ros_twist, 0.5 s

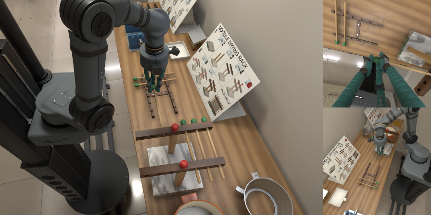R 394 109 230, -1 -1 -100, 91 -41 0, 23. Base. Camera 358 -462 900, 7 57 -82, 100 -8 3

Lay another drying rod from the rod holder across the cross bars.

twist: {linear: {x: 0.016, y: -0.122, z: -0.001}, angular: {x: 0.00, y: 0.00, z: 0.00}}
gripper: {position: 0.000}
cmd_vel: {linear: {x: 0.000, y: 0.000}, angular: {z: 0.000}}
